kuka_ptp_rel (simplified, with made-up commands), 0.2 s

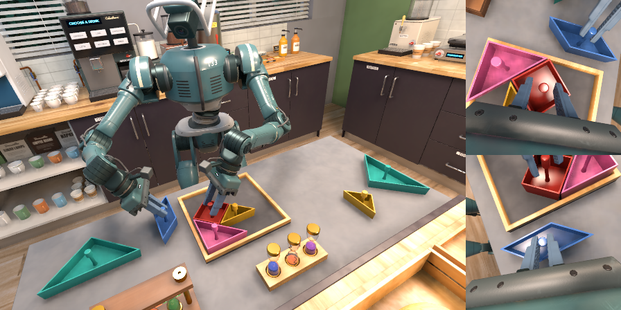R joints 53 36 -43 77 -95 89 -64, 536 -180 50, -2 54 -84, 100 3 0, 15. L joints 55 7 -46 73 -123 82 -26, 564 -36 56, 16 -49 -86, -95 -32 0, 40. Torso joints 359. Base. Camera 1091 -29 561, -83 12 -54, 19 98 -8

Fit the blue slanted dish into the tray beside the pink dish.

R: PTP_REL {A1 1.14, A2 0.17, A3 0.21, A4 0.88, A5 0.44, A6 1.00, A7 1.54}
R: GRIP(0.0)
L: PTP_REL {A1 0.85, A2 0.72, A3 0.48, A4 1.33, A5 0.80, A6 1.45, A7 0.69}
